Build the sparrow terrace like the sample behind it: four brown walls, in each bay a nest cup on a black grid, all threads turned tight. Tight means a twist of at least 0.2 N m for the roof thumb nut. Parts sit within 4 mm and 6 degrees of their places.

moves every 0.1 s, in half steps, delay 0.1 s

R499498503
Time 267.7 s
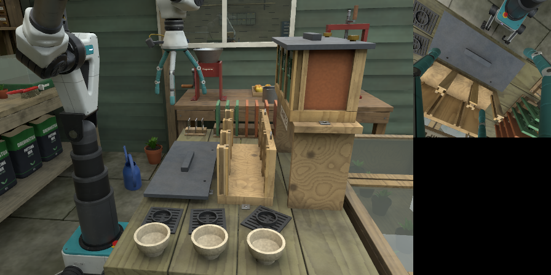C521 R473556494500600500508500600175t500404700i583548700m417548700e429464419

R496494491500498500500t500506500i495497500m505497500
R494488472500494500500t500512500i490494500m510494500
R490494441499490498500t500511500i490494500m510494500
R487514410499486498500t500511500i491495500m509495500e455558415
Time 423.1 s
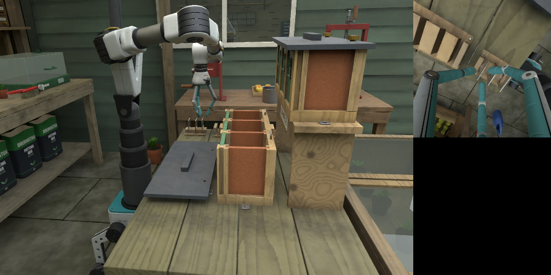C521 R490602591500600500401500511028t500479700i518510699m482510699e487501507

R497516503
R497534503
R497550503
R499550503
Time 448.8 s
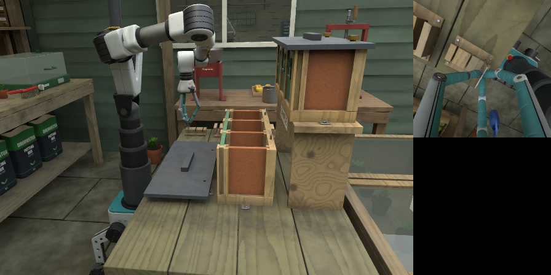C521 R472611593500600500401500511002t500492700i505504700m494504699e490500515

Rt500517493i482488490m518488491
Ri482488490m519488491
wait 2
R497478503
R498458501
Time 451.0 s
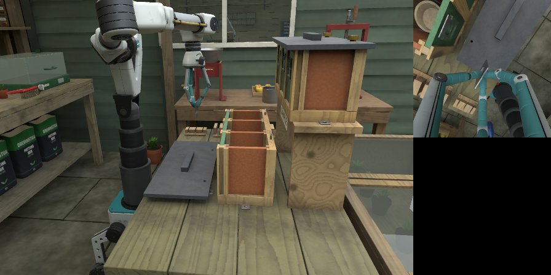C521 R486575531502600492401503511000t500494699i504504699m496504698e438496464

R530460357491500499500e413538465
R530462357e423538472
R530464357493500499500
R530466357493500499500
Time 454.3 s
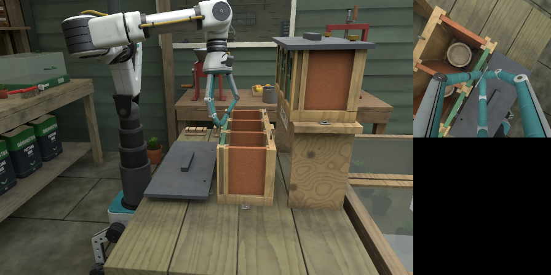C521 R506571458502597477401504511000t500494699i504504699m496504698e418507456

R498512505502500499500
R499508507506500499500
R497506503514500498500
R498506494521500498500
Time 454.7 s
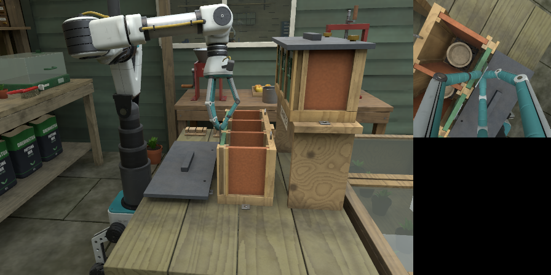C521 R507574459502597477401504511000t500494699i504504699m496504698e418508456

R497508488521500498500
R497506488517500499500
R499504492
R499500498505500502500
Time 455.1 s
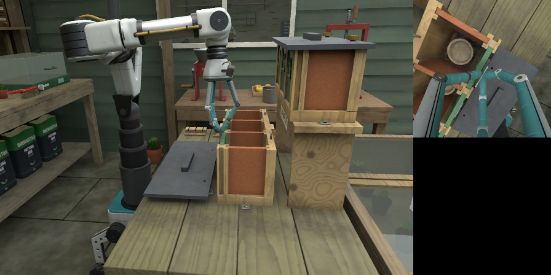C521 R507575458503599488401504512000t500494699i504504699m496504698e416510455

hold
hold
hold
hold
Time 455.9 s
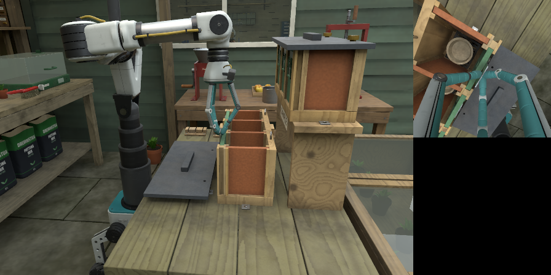C521 R507577457501600491401503512000t500494699i504504699m496504698e417510455

R499512498504498500500t500504498i495497498m505497498
Rt500499500i501500500m499500500
R498502501t500499500i501500500m499500500
R498500501500500500500t500499500i501501500m499501500
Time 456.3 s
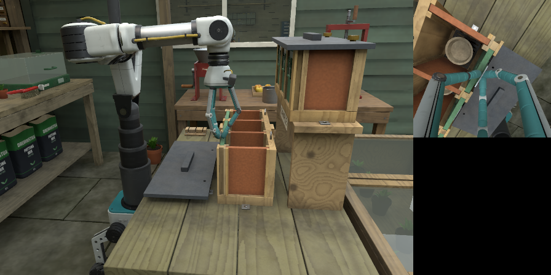C521 R507579457501600494401502511002t500492699i505505699m495505699e417511455

Rt500498500i502501500m498501500
Rt500494500i506503500m495502500
Rt500487500i511505500m490505500
Rt500487500m491504501
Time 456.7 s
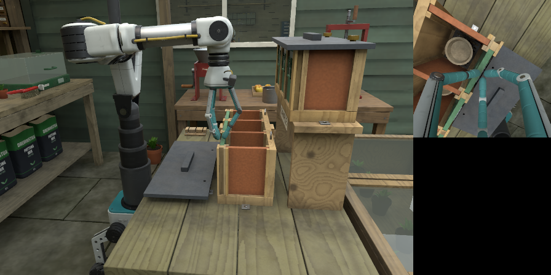C521 R507580456501600494401502511012t500487699i510507699m491507699e417511455

Rt500493500
Rt500501500
Rm499500500
R497494503t500498500i504502500m496502500
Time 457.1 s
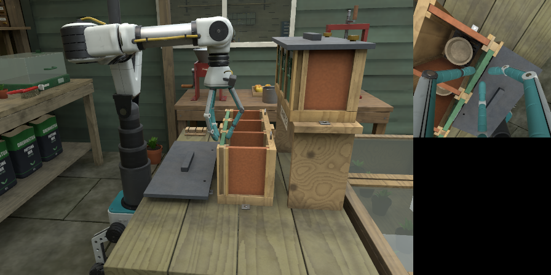C521 R507580456501600494401502511028t500478699i517510699m483510700e417511455

R494480507t500492500i508504500m492504500
R489464515m493504500
R467466540502500499500
R442482568503500501500
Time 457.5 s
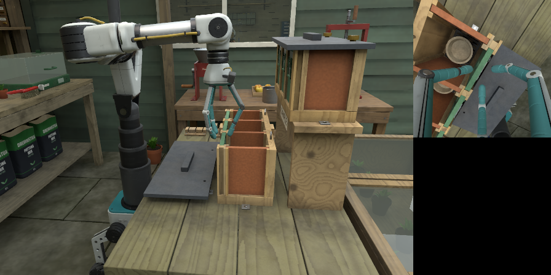C521 R506577457501600494401502511044t500471699i525514699m476514700e416511455

R423508590
R414528598505500502500
R413544601
R414556598505500502500
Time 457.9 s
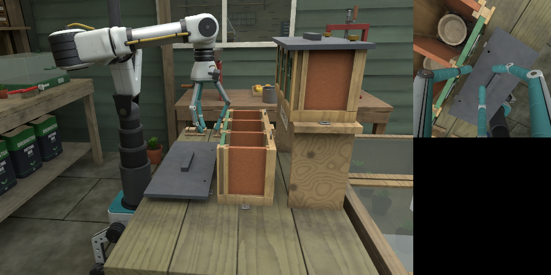C521 R495578470501600495401502511045t500471699i525515699m475514700e409515454

R419566596505500502500
R423576590505500502500
R434590579507500501500
R444600563
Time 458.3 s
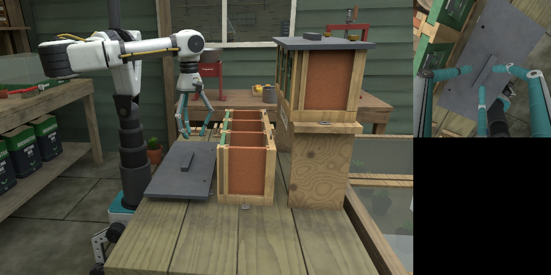C521 R483589485501600497401501511045t500471699i525515699m475514700e401521453

R462594543
R478578525
R490550513
hold
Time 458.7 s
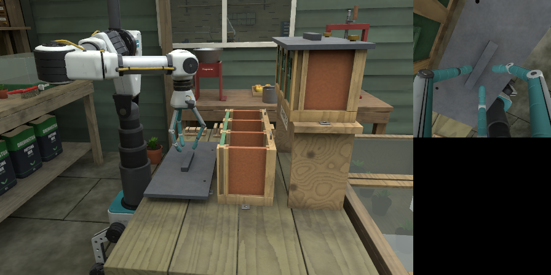C521 R477604491500600499401500511045t500471699i525515699m475514700e397524454

hold
hold
hold
R498520501
R498540501
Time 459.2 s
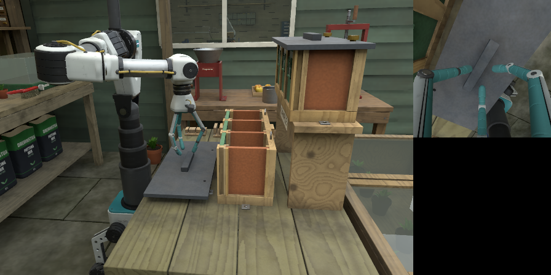C521 R477606492500600499401500511045t500471699i525515699m475514700e397524454

R498556501
R501558502
R499542503500500500500
hold
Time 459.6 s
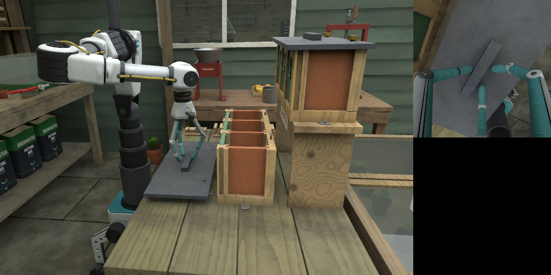C521 R477613492500600500401500511045t500471699i525515699m475514700e399524454

hold
R499500503t500502500i498499500m503498500
Rt500507500i493496500m507496500
Rt500511500i490494500m510494500
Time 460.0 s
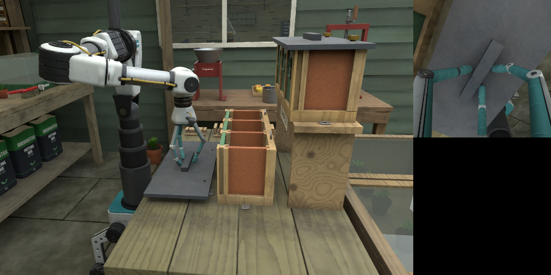C521 R477616492500600500401500511044t500472699i525514699m476514699e399523454

Rt500502500i497498499m503498499
Rt500512496i486491494m515491494
Rt500524490i472483486m529482486
Rt500531487i468479483m533479483
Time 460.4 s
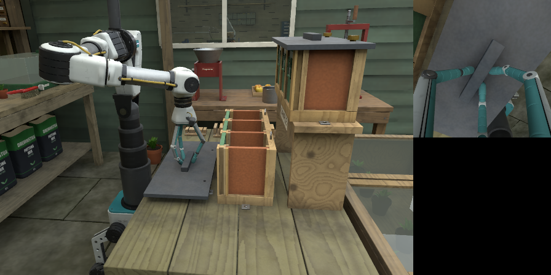C521 R477616492500600500401500511028t500477699i516510698m485511698e399523454

Rt500532487i481480489m519479489
Rt500536486i482477490m517476489
Rt500533488i483476490m516475489
Ri484475489
Ri485474489m515474489
hold
R499492503t500535487i486474489m513474489
R499474503i487474490m513473490
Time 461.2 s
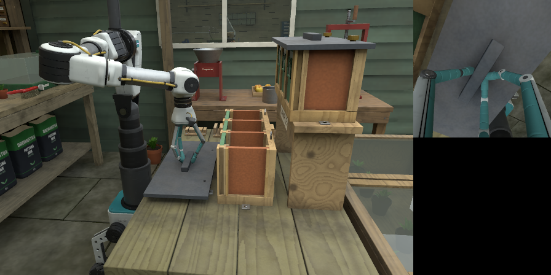C521 R477616492500600500401500511015t500477698i505508695m496508695e399523454

R499448503i488474490m512473490
R499410503
R499376503t500536486i489474490m510473490
R499356503i490473490m509473490
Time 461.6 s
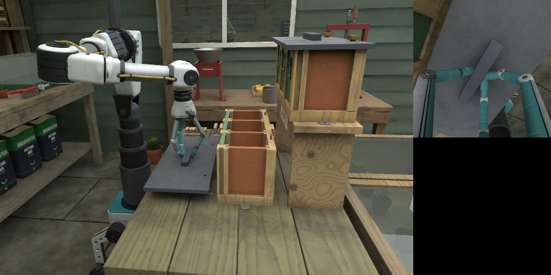C521 R477609492500600500401500511015t500476699i505508695m496508696e398523454

R499348503i491473491
R503348503i492473491m507473491
R513352501
R541366500i494473491m506473491
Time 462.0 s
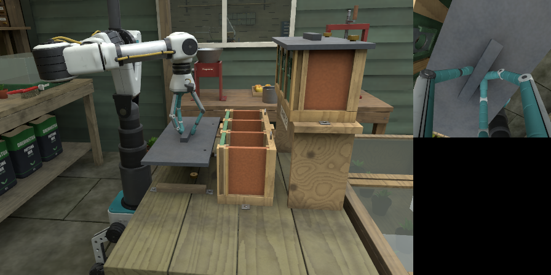C521 R478586491500600500401500511015t500475699i505507696m495507696e397522454

R574386494
R603410493e595442507
R623434488e603438512
R632456489e606436520
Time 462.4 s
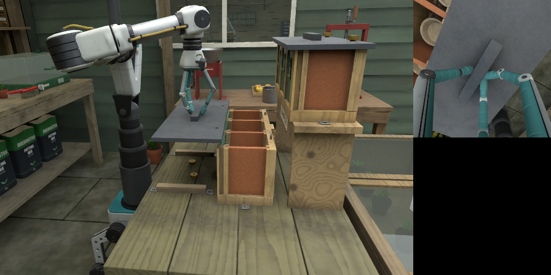C521 R489570490499600500401499511015t500475699i505506696m495506696e408516454

R632474487
R609494490
R580510494t500538485i494474492
R544512496
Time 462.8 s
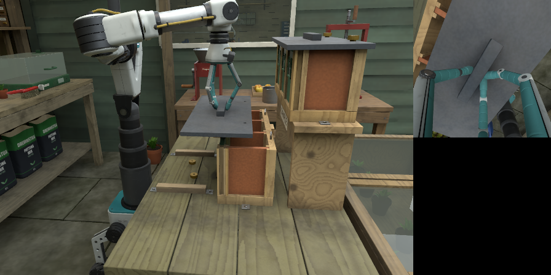C521 R509567488499600500401499511015t500475699i505506696m495506696e425506457

hold
hold
hold
hold
hold
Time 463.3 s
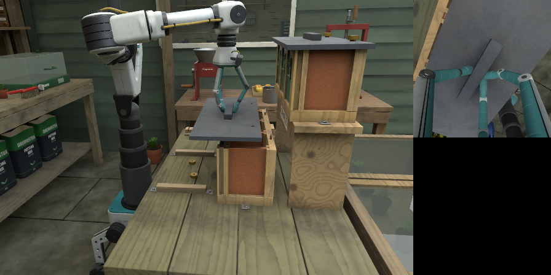C521 R513569487500600500401500511015t500475699i505506696m495506696e429505458

R516494502499500498500
R535494500
R556492500
R565494498497500499500
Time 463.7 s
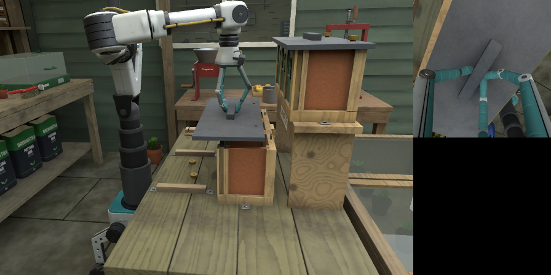C521 R516569487500600500401500511015t500475699i505506696m495506696e431505459

R556496498t500539484m505474492
R543500499
R523506499
R511510500
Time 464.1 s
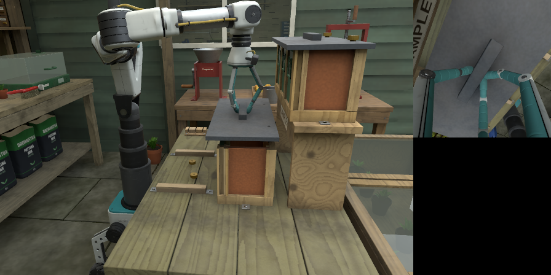C521 R525569486500600499401500511015t500475698i505506696m495506696e439503462

R501514502
R497520503
R497524503
R497528503500500500500t500530489i492486494m508485494
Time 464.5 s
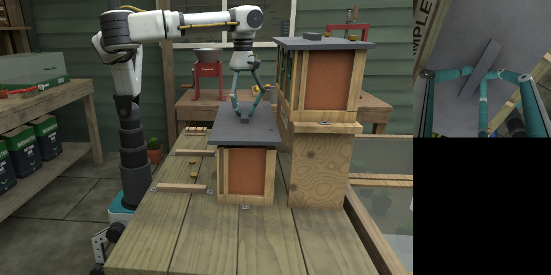C521 R526573486500600499401500511015t500475698i505506696m495506696e440504462

R499520503t500511497i499493498m501493498
R497510503t500499500i501500500m499500500
Rt500498500i501500500m499500500
R497498503t500498500i502500500m498500500
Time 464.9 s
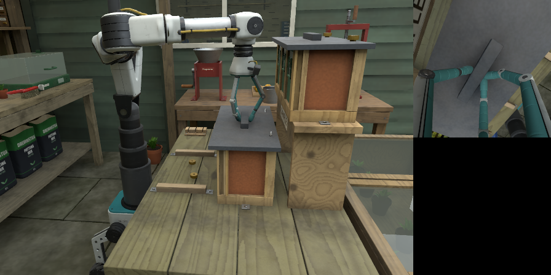C521 R526576486500600499401500511018t500473699i506508696m494508696e440505462

Rt500499500i502500500m498500500
Rt500495500i508503501m492503501
Rt500494500i517507502m483507502
Rt500496501i515506503m485506503
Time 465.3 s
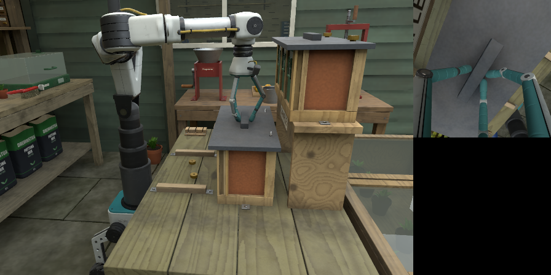C521 R526576486500600499401500511029t500468699i512510697m488510697e440505462

Rt500501501i509503502
Rt500503500
R497486503t500502500m498500501
R497462503t500503500i497498500m502498500e502484504
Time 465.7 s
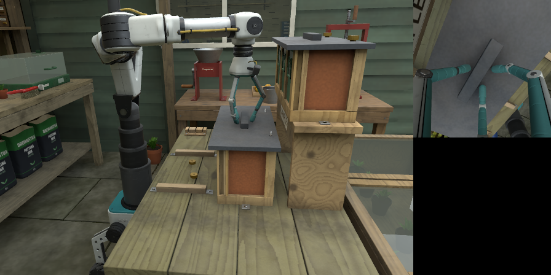C521 R526576486500600499401500511045t500468699i524514699m477514699e440505462

R481444511499506498500t500515497i482489495m518489495
R447434525500520496500t500527491i468481487m533481486
R411448540501534493500t500530489i467481484m533481484
R382472550501544491500t500489504i517510506m483510506
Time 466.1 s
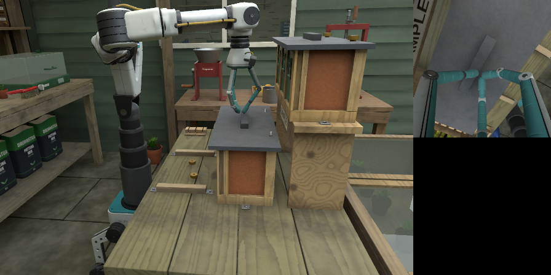C521 R522569488501600499401502516000t500490693i504500692m496500692e438503462

R369500556502550488500t500483507
R366522558502550488500
R366540558504550489500
R372554557504550489500
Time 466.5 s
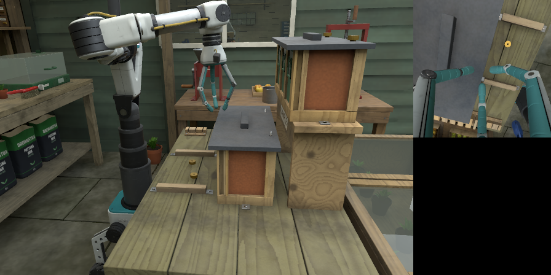C521 R503569496508600498409508541037t500475699i521512699m479512699e422508456

R381570553506550489500
R395588549506550489500
R413606540507548491500
R436622529507546491500
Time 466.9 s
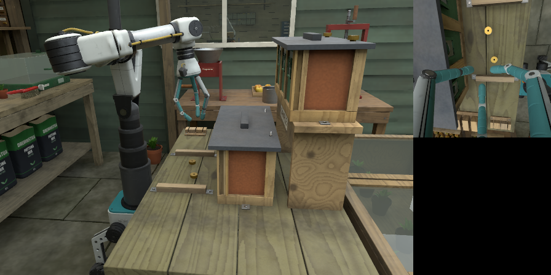C521 R485580504514599498424512564038t500475699i522512699m478512699e406518454

R459634520508536492500
R479640511505524496500
R490628507
R499606503
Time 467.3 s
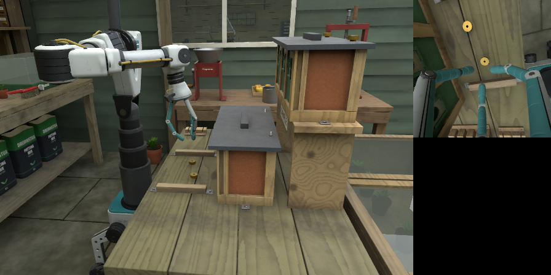C521 R479601506517599498438512578038t500475699i522512699m478512699e397523454

R502572504
R501540502
hold
hold
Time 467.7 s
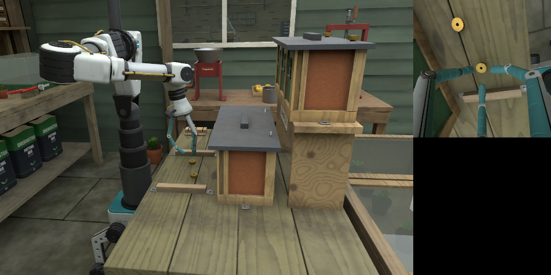C521 R480613506517599498439512578038t500475699i522512699m478512699e400523453

hold
hold
R502516499
R506534498
R509550496
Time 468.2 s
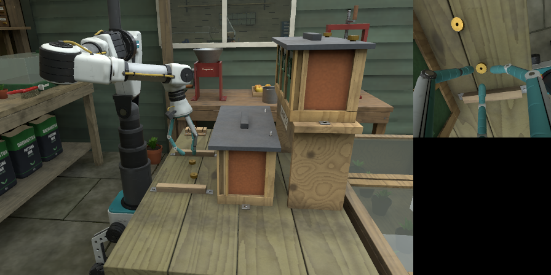C521 R480614506517599498439512578038t500475699i522512699m478512699e400523453

R510552498t500503500i498499500m502499500
R506540499t500508500i493496500m507496500
Rt500501500i499500500m501499500
Rt500506498i493496498m507496498
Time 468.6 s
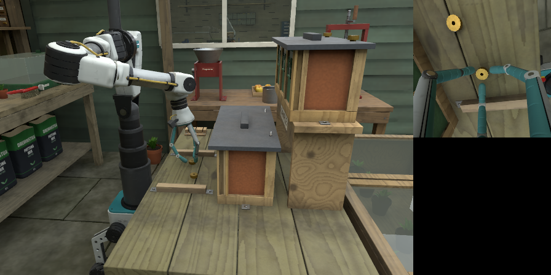C521 R481622506517599498439512578031t500479700i519511699m481511699e404523453

R499502503t500503500i499499500m501499500
Ri497499501m503499501
Rt500501499i497498499m503498499
Rt500507497i488493496m512493496
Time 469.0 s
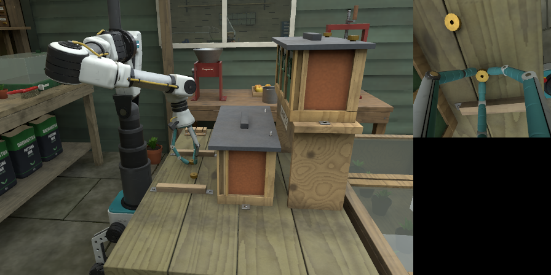C521 R482623506517599498439512578024t500482699i516509699m484509699e404523453

Rt500514495i482489492m519489492
R497494503i482490493
R494474502
R493450503
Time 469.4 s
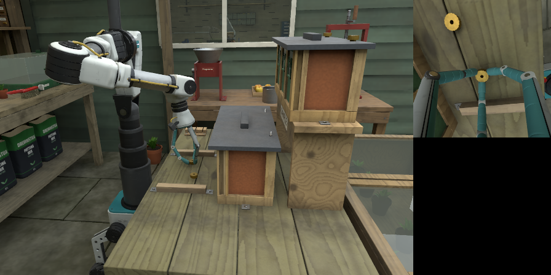C521 R482623506517599498439512578020t500483698i514508698m486508698e404523453

R496416500
R499388498
R509368492
R520362485
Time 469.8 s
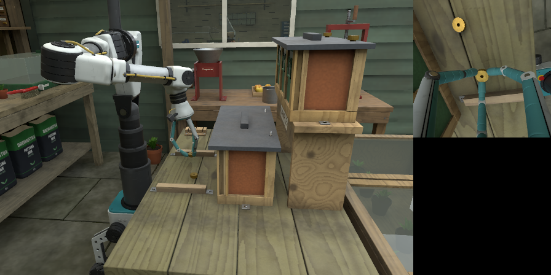C521 R481613505517598498439512578020t500483698i514508698m486508698e400523453

R532362478
R541366469
R553374462
R563380454
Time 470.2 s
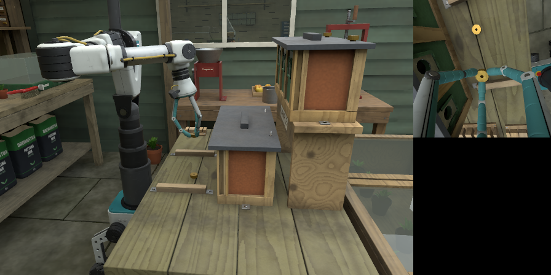C521 R485592502517598498439512578020t500483698i514508698m486508698e400522453

R572392445
R581402439
R589414434e553468506
R596424429e560464509
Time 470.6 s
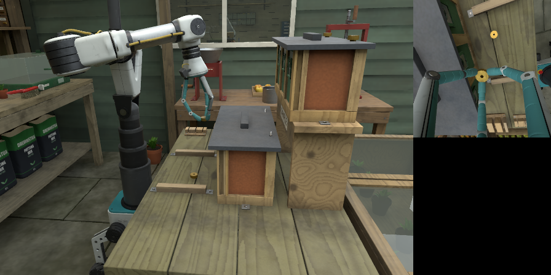C521 R496575494517599498439512578020t500483698i514508698m486508698e407518454

R600434424e560462509
R603446421e564464512
R606456418m519491492
R608468417
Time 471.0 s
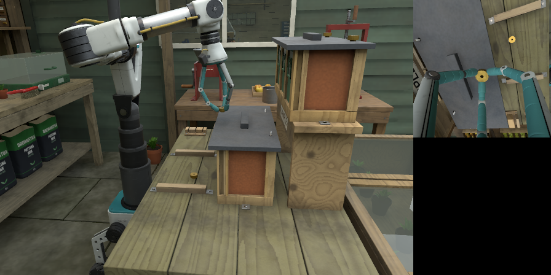C521 R512565482516599499439511578020t500483698i514508698m486508698e417512455

R610480416
R610494416
R607512419
R597530426
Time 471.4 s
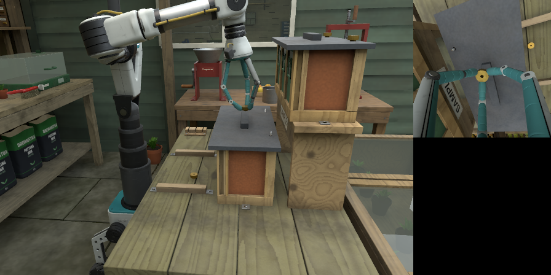C521 R529561468516599499439511578020t500483698i515508698m487508698e431507459

R572544445
R542548467i481491493m517490493
R518536486
hold
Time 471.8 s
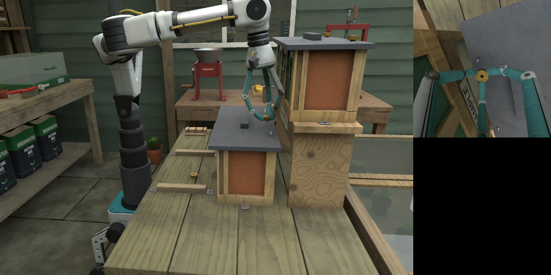C521 R542567458516599499439511578020t500483698i515508698m486508698e441507463

hold
R499500503499500498500
hold
R497498503
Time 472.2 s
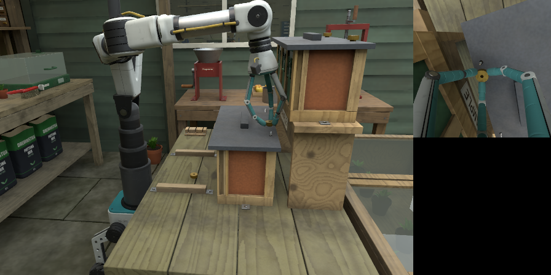C521 R543570457517599498439512578020t500483698i514508698m486508698e442508463

hold
R498498494
R498500486
R498502479
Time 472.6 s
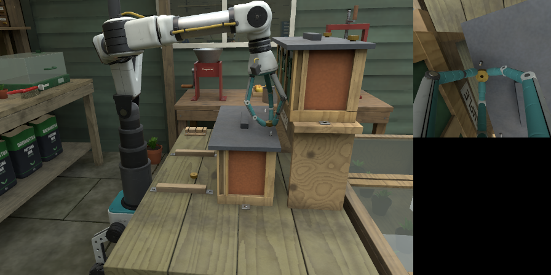C521 R543570457517598498439512578020t500483698i514508698m486508698e442508462

R499504477
R499504483
R498506490
R498510496
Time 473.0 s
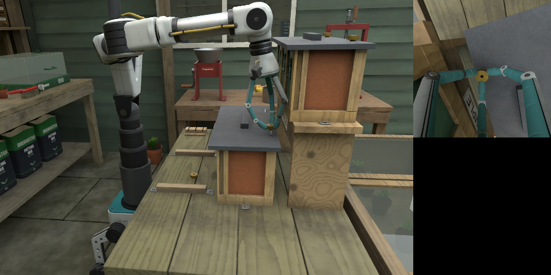C521 R544571453517598498439512578020t500483698i514508698m486508698e442509462

R498512501
R496514502e503502501
R497514503
R497510503
